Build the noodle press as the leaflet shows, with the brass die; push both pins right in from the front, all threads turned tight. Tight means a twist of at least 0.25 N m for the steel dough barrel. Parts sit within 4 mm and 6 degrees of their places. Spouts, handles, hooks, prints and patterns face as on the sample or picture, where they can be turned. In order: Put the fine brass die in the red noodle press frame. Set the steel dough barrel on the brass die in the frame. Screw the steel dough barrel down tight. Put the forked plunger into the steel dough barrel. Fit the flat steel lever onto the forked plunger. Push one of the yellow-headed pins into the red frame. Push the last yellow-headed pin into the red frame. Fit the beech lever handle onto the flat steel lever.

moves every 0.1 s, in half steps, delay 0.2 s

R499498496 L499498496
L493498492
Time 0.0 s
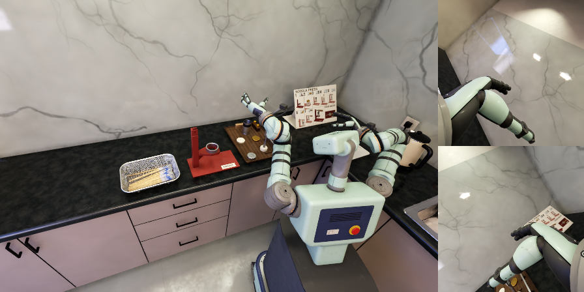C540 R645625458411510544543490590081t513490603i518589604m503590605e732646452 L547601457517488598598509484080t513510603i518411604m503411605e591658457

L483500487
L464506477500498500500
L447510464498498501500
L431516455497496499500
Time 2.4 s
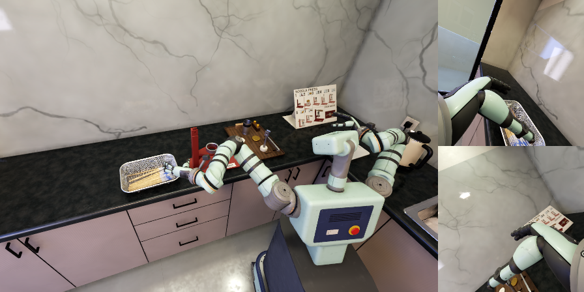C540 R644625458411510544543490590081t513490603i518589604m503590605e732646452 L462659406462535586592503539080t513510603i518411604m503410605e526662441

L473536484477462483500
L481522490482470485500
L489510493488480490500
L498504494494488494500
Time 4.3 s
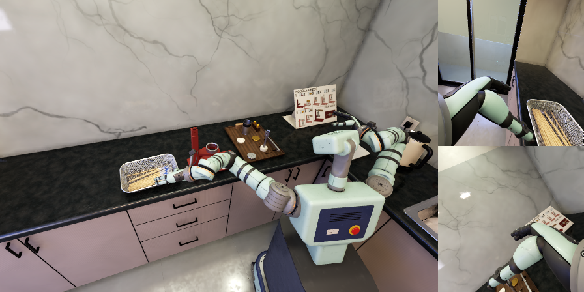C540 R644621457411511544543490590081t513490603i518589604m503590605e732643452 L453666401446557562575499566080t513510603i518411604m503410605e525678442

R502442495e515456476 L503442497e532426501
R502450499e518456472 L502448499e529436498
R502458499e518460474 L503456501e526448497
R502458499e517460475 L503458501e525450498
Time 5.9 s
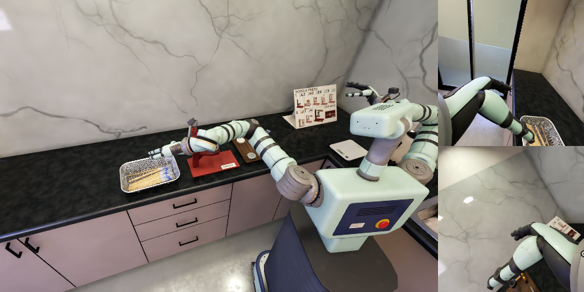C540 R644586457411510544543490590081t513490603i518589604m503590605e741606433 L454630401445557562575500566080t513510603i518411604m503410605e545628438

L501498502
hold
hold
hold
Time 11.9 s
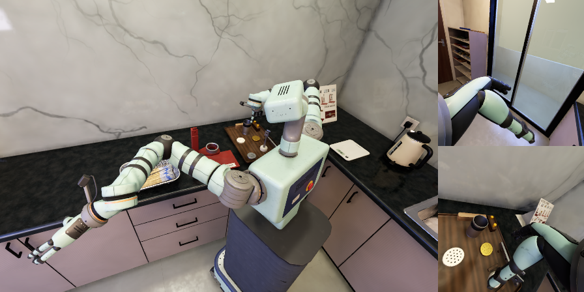C540 R570680531497600503562500578081t513490603i518589604m503590605e627610505 L404630313420557518522500597080t513510603i518411604m503410605e458625396

R529584539
R528582537499502498500
R525576534
R521566529500502500500
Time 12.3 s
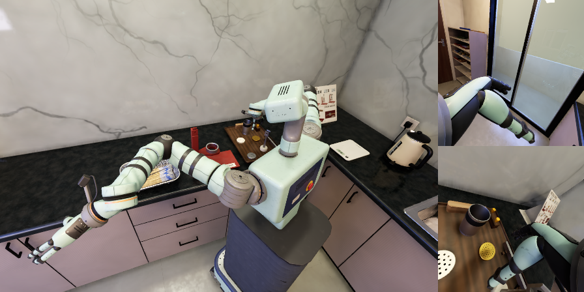C540 R577699540499600501564500577081t513490603i518589604m503590605e627619508 L404630313420557518522500597080t513510603i518411604m503410605e458625396

R519552523
R514538516500500500500
R510524509
R506514504500500500500
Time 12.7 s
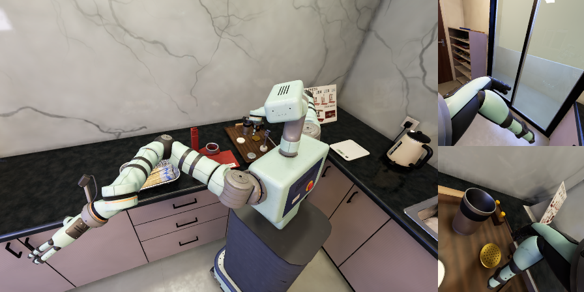C540 R580711545500600500564500576081t513490603i518589604m503590605e626626509 L404630313420557518522500597080t513510603i518411604m503410605e458625396

R503504503
R500498500
hold
hold
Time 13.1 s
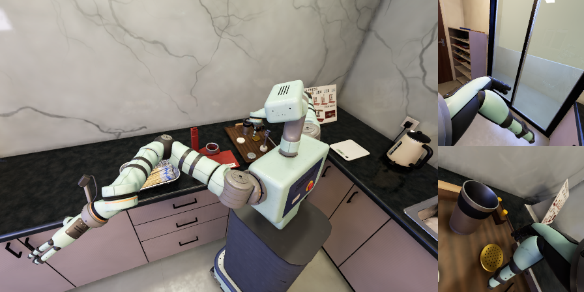C540 R581712546500600500565500576081t513490603i518589604m503590605e626627510 L404630313420557518522500597080t513510603i518411604m503410605e458625396

hold
hold
hold
R503494497
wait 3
R500514500t500505501i500495501m500494500
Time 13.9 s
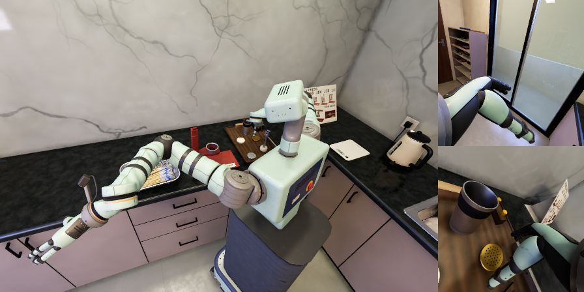C540 R581712545500600500565500576081t513490603i518589604m503590605e626627510 L404630313420557518522500597080t513510603i518411604m503410605e458625396

R501534502t500511501i500489501m500489500
R501542502t500511501i500488501m500488500
R501540502t500512500i500489500m500488500
R500532500t500511500i500489500m500488500
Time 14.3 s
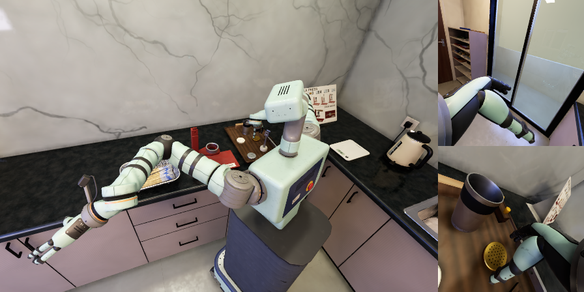C540 R581718546500600500565500576068t513499605i518579606m503580605e624631510 L404630313420557518522500597080t513510603i518411604m503410605e458625396

R502522499t500503500i500499500m500499500
R501510497t500512499i500493499m500496499
Rt500510500i500494500m500498500
Rt501510500i500493500m500497500
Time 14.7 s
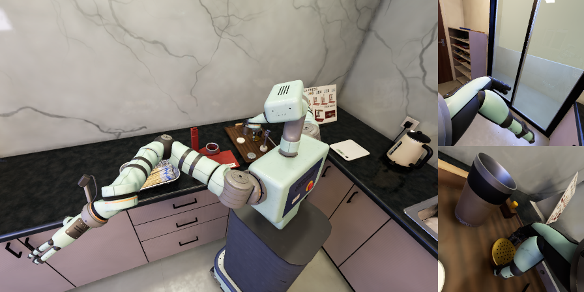C540 R580724546500600500565500576053t512507604i518572605m503572605e622634511 L404630313420557518522500597080t513510603i518411604m503410605e458625396

Rt501511500i499492500m500496500
Rt501513499i499491499
Rt501514499i499490499m500496499
Rt501515498i500490499m500496499
R502498499t501516498i500489499m500495499
Rt501518498i500488499
hold
Rt501520498i499487499m500495499
hold
Rt502522497i499485499m501494499
R502492499
R501486497t502524496i500484498m501493499
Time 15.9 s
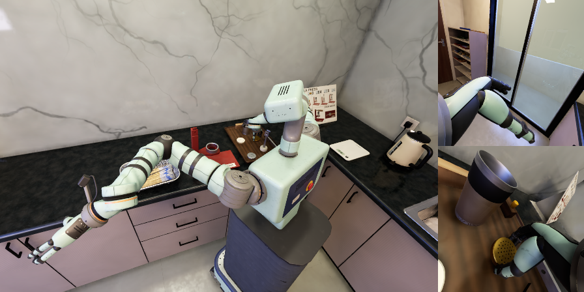C540 R580724546500600500565500576051t512507604i518572605m503571605e622634511 L404630313420557518522500597080t513510603i518411604m503410605e458625396

R495474493500498500500
R487462488500494500500t502526496i499482498m500492499
R474450475500490500500
R461442463500484500500t502528495i499481498m500491499
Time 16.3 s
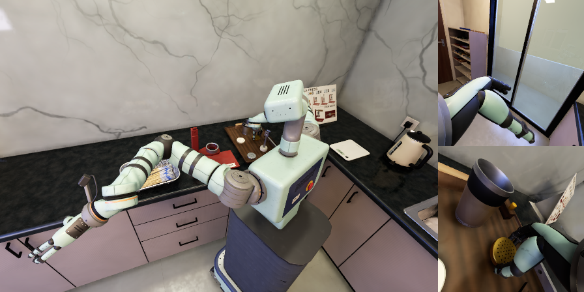C540 R579720545500600500563500578051t513507604i518572605m504571605e623632511 L404629313420557518522500597080t513510603i518411604m503410605e458625396

R447440453500480500500
R435442445500476500500
R432446440500474500500
R428450436500472500500
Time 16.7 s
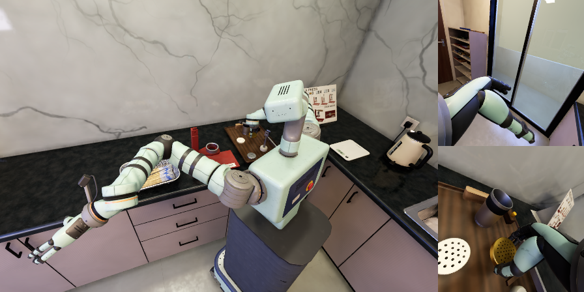C540 R568708536500600500551500586051t513507604i518571605m503570605e620625510 L404629313420557518522500598080t513510603i518411604m503410605e458625396

R428452436500472500500
R428454436500472500500
R428458435498472501500
R428460435498472501500
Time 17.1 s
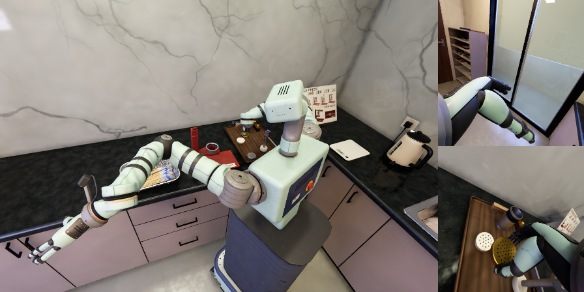C540 R550697520500600501529500596051t513507604i518571605m503570605e610619510 L404630313420557518522500598080t513510603i518411604m503410605e458625396

R428462435500470500500
R426462435500470500500
R425462433498472501500e438492486
R427464433498472501500
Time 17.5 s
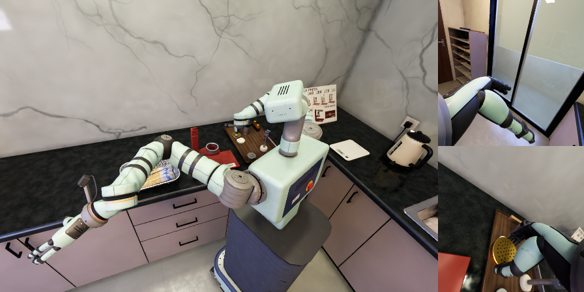C540 R535690508500600500510500600051t513507604i518571605m503570605e596615508 L404630313420557518522500598080t513510603i518411604m503410605e458625396

R428468435500470500500
R426470435501470502500
R428480436499472503500
R431492438499472503500
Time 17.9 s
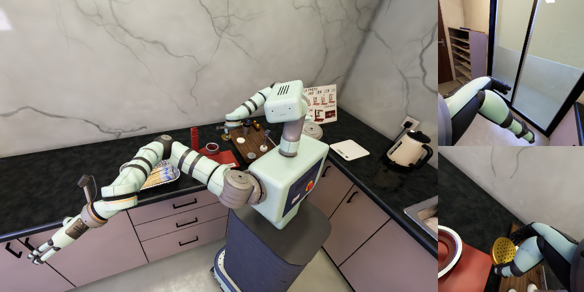C540 R518684494500600500488500599051t513507604i518571605m503570605e582613503 L404630313420557518522500598080t513510603i518411604m503410605e458625396

R440502445500474500500
R450506456500480500500
R468506471499486503500
R486502484499492503500
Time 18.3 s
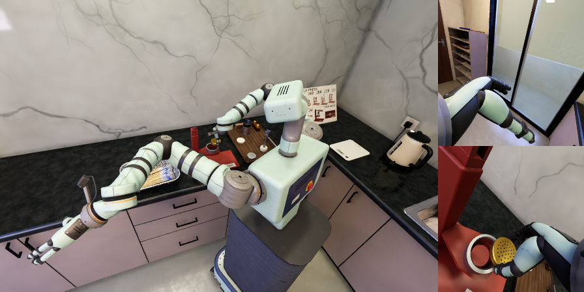C540 R503685481501600500468500595051t513507604i518571605m503570605e570614497 L404630313420557518522500598080t513510603i518411604m503410605e458625396

R498498494
R501496497
R502496499
hold
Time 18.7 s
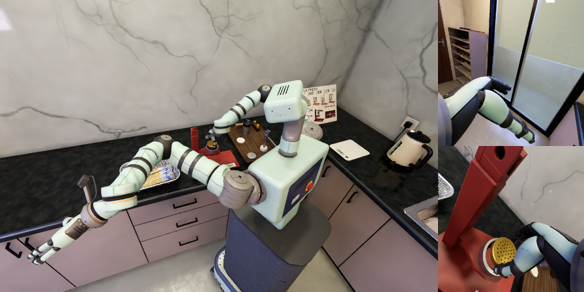C540 R502685479500600500466500594051t513507604i518571605m503570605e568615496 L404630313420557518522500597080t513510603i518411604m503410605e458625396

hold
hold
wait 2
R504496501
hold
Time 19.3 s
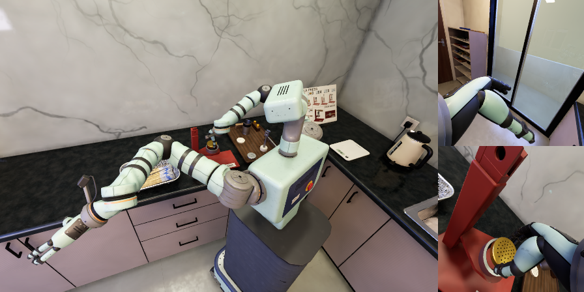C540 R502685480500600500466500594051t513507604i518571605m503570605e568615496 L404630313420557518522500597080t513510603i518411604m503410605e458625396

R504496501
R504496501
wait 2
R504500501
R505504502
R505510502e499516504
R503512503e500520506
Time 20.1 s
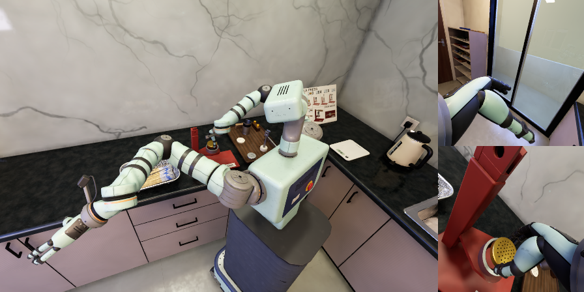C540 R502686480500600500466500594051t513507604i518571605m503570605e568615497 L404630313420557518522500597080t513510603i518411604m503410605e458625396

R503508501
R504506501
R504502499
R504500499
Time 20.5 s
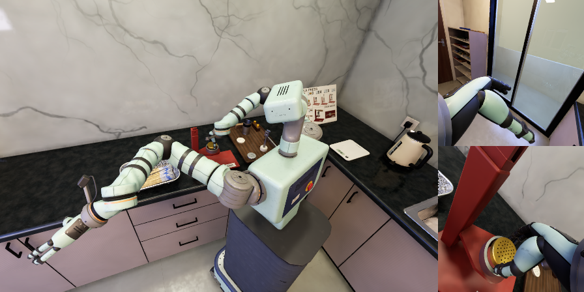C540 R502689480500600500466500594051t513507604i518571605m503570605e568618497 L404630313420557518522500597080t513510603i518411604m503410605e458625396

Rt503529495i498481497
hold
hold
R502498499t501515499i500490500m501496500
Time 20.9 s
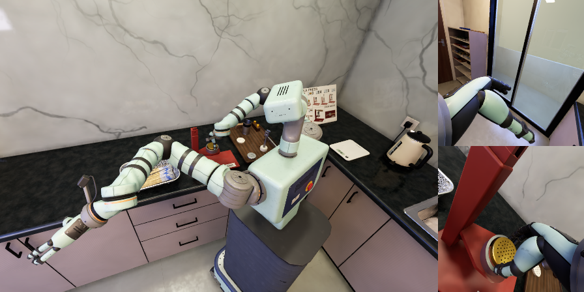C540 R502690480500600500466500594051t513507605i517571605m503570605e568618497 L404630313420557518522500597080t513510603i518411604m503410605e458625396

Rt499500500i501500500m501500500
Rt499499500i501501500m500501500
Rt499499500i500502500m500502500
R503498501t500498500i500502500m500503500
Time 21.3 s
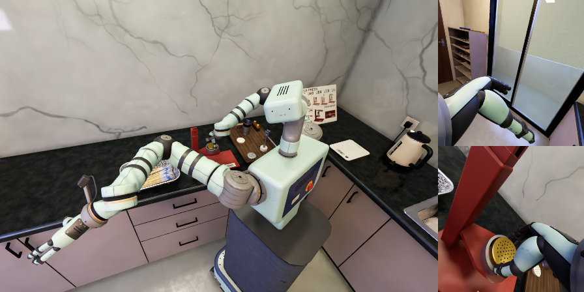C540 R502690480500600500466500594053t513505605i518572605m503571605e568618497 L404630313420557518522500597080t513510603i518411604m503410605e458625396

Rt500497500i500503500m500504500
Rt500492500i500508500m500510500
Rt500491500i500510500m500514500
Ri500506500m500512500
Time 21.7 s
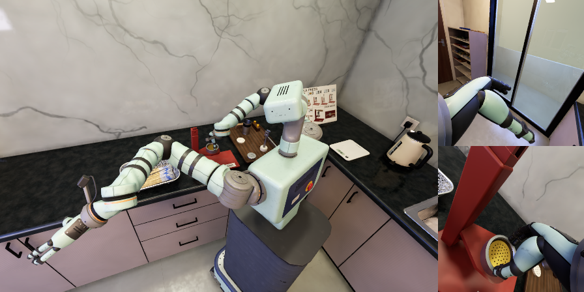C540 R502690480500600500466500594061t513502605i518577606m503575605e568618497 L404630313420557518522500597080t513510603i518411604m503410605e458625396

Rm500503500
Rm500498500
hold
hold
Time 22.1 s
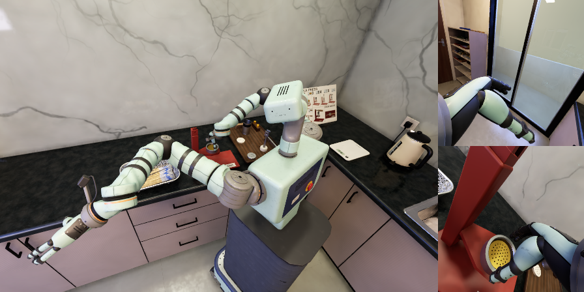C540 R502690480500600500466500594075t513495605i518583606m503584605e568619497 L404630313420557518522500597080t513510603i518411604m503410605e458625396

R504490499t500497500i500504500m500503500
R505482502t500495499i500506499m500506500
R510474511t500495499
R521468524
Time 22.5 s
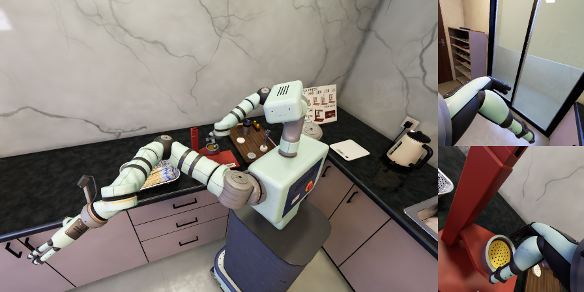C540 R502688481500600500466500594081t513493604i518587605m503586605e569617497 L404630313420557518522500597080t513510603i518411604m503410605e458625396

R535468543
R547474560
R559484575
R564492583
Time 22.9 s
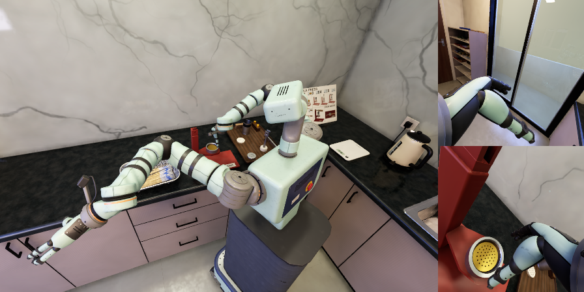C540 R509682489500600500466500594081t513490603i518589604m503589605e579613502 L404630313420557518522500597080t513510603i518411604m503410605e458625396

R565498585
R565500585
R565504585
R565506585
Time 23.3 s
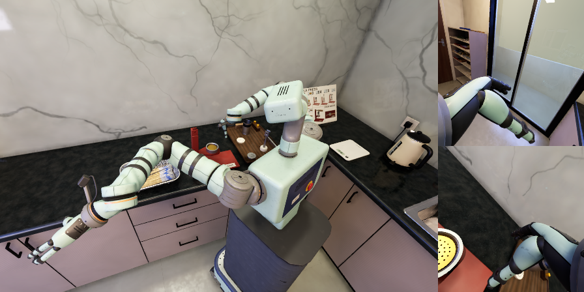C540 R521682506500600499466500594081t513490603i518589604m503589605e598613508 L404630313420557518522500597080t513510603i518411604m503410605e458625396

R565508585
R565510585
R565512585
R565516585
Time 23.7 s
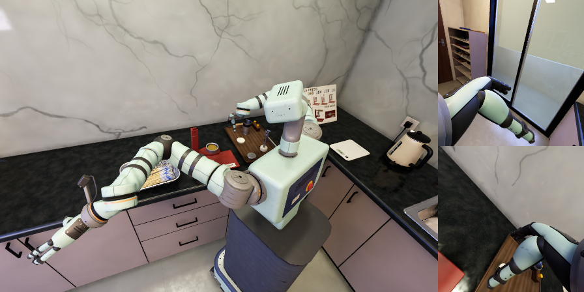C540 R536684527500600499466501594081t513490603i518589604m503589605e616616509 L404630313420557518522500597080t513510603i518411604m503410605e458625396

R564518583
R563520581
R561522582
R561522580
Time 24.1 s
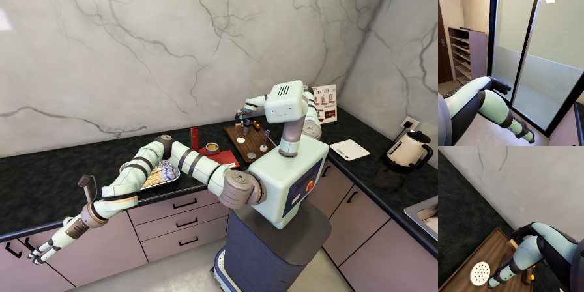C540 R550689546500600499466501594081t513490603i518589604m503589605e627619508 L404630313420557518522500597080t513510603i518411604m503410605e458625396

R554520572
R544518558
R531514540
R521508524
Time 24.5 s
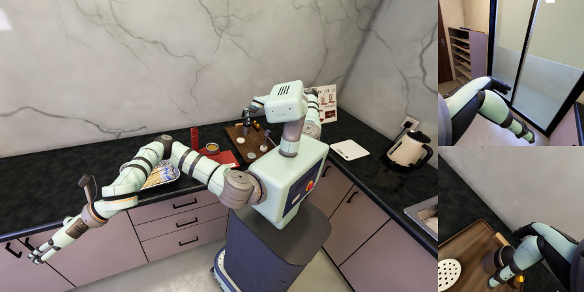C540 R561694560500600499466501594081t513490603i518589604m503589605e632623507 L404629313420557518522500597080t513510603i518411604m503410605e458625396

R510500511
hold
hold
hold
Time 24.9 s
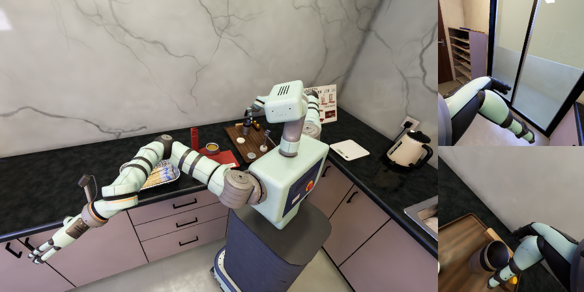C540 R564696565500600500466500594081t513490603i518589604m503589605e632624507 L404630313420557518522500597080t513510603i518411604m503410605e458625396

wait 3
R499496496
hold
R499498496
hold
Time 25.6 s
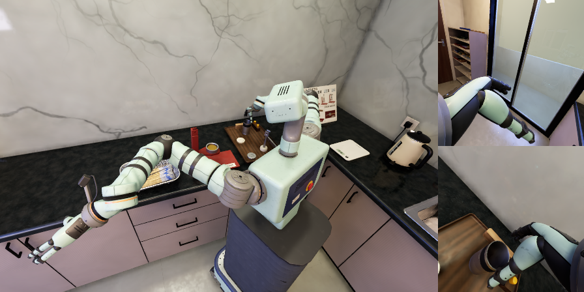C540 R564695565500600500466500594081t513490603i518589604m503589605e632624507 L404630313420557518522500597080t513510603i518411604m503410605e458625396

hold
R499512498t500502501i500497501m500497500
R499528498t500508501i500492501m500492500
R497534499t500512501i500488501m500488500
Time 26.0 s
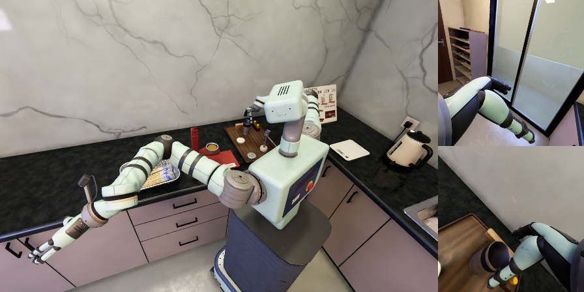C540 R564698565500600500466500594081t513491604i518587605m503587605e631624508 L404630313420557518522500597080t513510603i518411604m503410605e458625396

R497534499t500511501i500489500m500488500
R499528498t500509500i500490499m500488500
R501518497t500505499i500491500m500493500
R504508499t500503498i500495500m500495500
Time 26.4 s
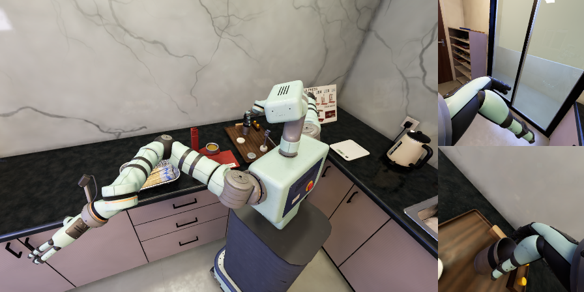C540 R563705565500600500466500594058t513504606i518574605m503574605e629628509 L404630313420557518522500597080t513510603i518411604m503410605e458625396

Rt500498499i500499500m500499500
R501498497t500511500i500491499m500496499
Rt501527497i499482497m500491498
Rt502537493i499475495m501487497
hold
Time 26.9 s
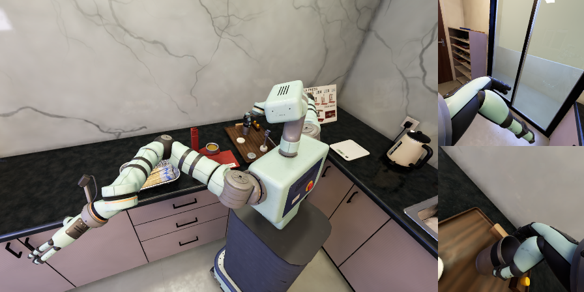C540 R563706565500600500466500594052t513505605i518570605m503571605e629629509 L404630313420557518522500597080t513510603i518411604m503410605e458625396

Rt503538491i499472494m501484497
Ri499473494
hold
hold
R501492497
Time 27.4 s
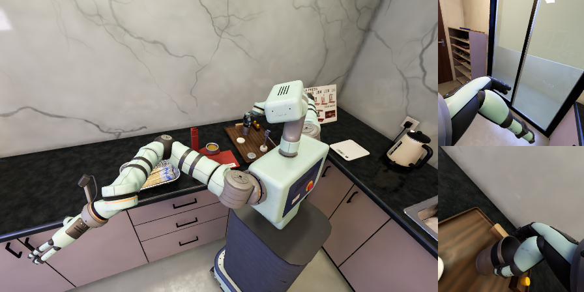C540 R563706565500600500466500594050t513506605i519568605m503569605e629629509 L404630313420557518522500597080t513510603i518411604m503410605e458625396

R501484497
R498470494503494501500
R493454486502488499500
R480438469500482500500
R471430455500476500500
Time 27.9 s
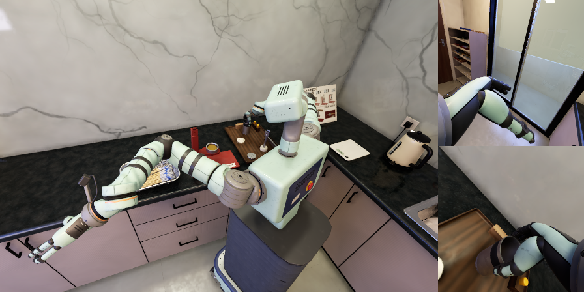C540 R563702564500600500463499593050t513506605i519568605m503569605e631626508 L404629313420557518522500597080t513510603i518411604m503410605e458625396

R459434440500472500500
R452438430500470500500
R446444422498472501500t504539490
R442448417498478501500
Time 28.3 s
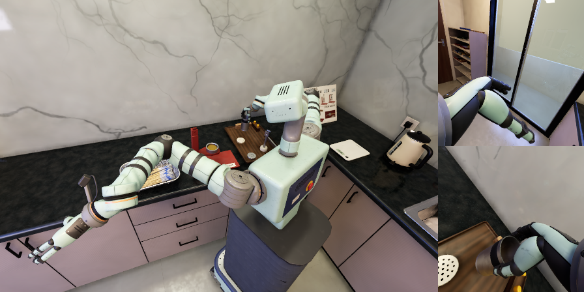C540 R554688552500600501444499583050t513506605i519568605m503569605e633620506 L404629313420557518522500598080t513510603i518411604m503410605e458625396

R440454415500482500500e472480504
R440458415500484500500e463478505
R441460413498488501500e457480505
R440464411498490501500t503534493i498477495m501487497e449484506
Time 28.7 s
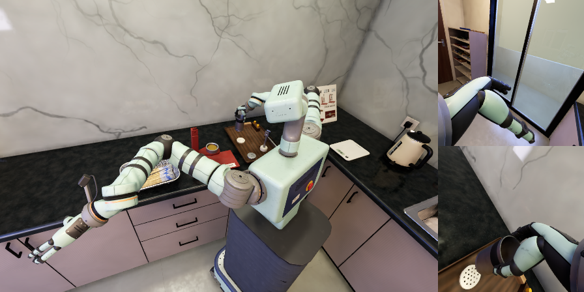C540 R541678534500600501433499574050t514506605i519568605m503569605e629615507 L404629313420557518522500597080t513510603i518411604m503410605e458625396

R439464413500490500500t502529495i498480496m500489498e444482505
R439466413500490500500t502526496i498482497m500490498
R441468413500492500500t501525496i499483497
R441470413500494500500t501529495i499480497m501489498
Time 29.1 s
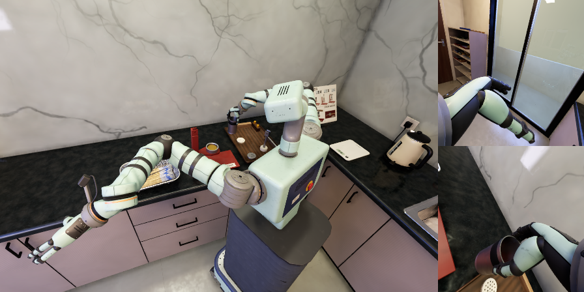C540 R529672518500600501428499570050t514506605i518568605m503569605e617611508 L404629313420557518522500597080t513510603i518411604m503410605e458625396

R440472411498494501500t501537491i499475494m501487497
R439478413t501539491i499474494m501486497
R442486417500496500500
R446494422
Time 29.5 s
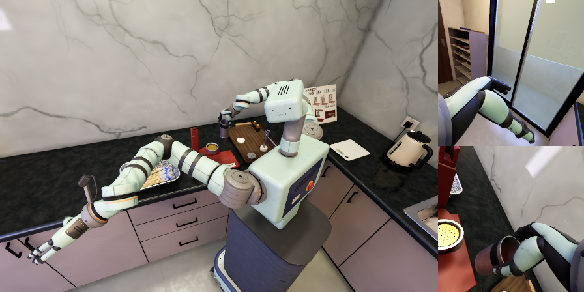C540 R513667497500600500425500566050t514506605i517568605m502569605e600607506 L404630313420557518522500598080t513510603i518411604m503410605e458625396

R455502433t501539490
R467506448499498503500
R480504467
R491502482t501533493i500478495m502488497
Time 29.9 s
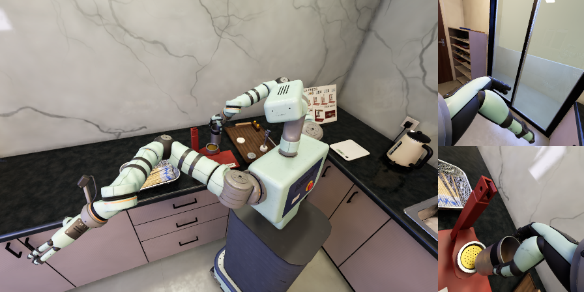C540 R502667482500600500424500565050t514506605i517568605m502569605e585606502 L404630313420557518522500597080t513510603i518411604m503410605e458625396

R499498492t500528496i500481497m502490498
Rt500522497i500485497m502492498
Rt499519498i499487498m501493499
Rt500518499
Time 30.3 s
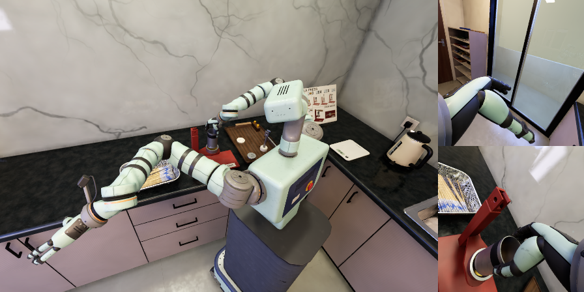C540 R501668479500600500424500565051t513505605i518568605m503569606e582607501 L404630313420557518522500597080t513510603i518411604m503410605e458625396

Rt501529496i498481497m500489498
Rt503539491i499475494m500486496
Rt503540490i499475494
Rt503541490i499474494m501486497
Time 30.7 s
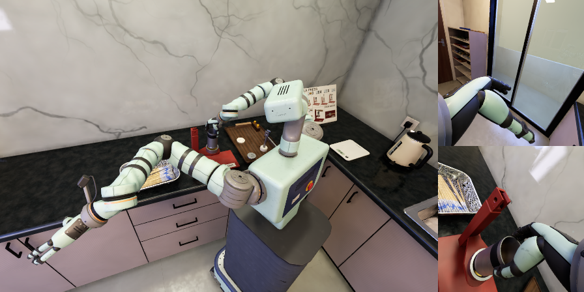C540 R501668479500600500424500565051t512505605i518568605m503568606e583607501 L404630313420557518522500597080t513510603i518411604m503410605e458625396

hold
hold
R504496501t503536491i498476494
R507496502t503529495i498480496m501488497
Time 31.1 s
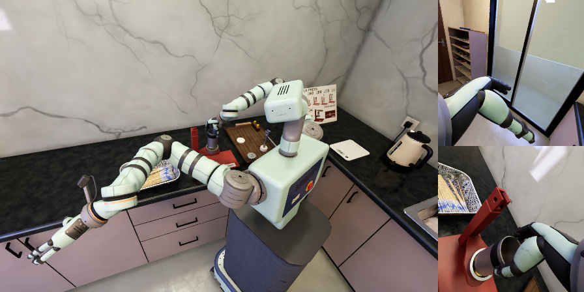C540 R501668480500600500424500565050t512506605i519568606m503569606e583607501 L404630313420557518522500597080t513510603i518411604m503410605e458625396

Rt503523497i498484497m501490498
Rt502519498i498487498m501492498
Rt501517499i499489499m500493499
hold
